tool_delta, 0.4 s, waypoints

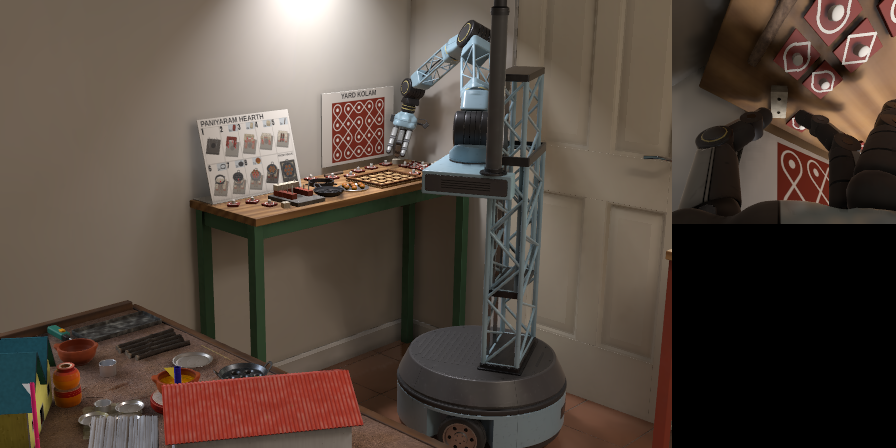R 267 716 3967, -21 98 -1, -18 -5 -98, 31, tips 0 -28 176, 30 125 157, 0 26 178, -30 125 157. Base. Camera 770, 0 25 97, 100 0 0

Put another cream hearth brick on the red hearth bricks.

R511492526500500501495t500504500i500499500m500495500r500500500 B500500500
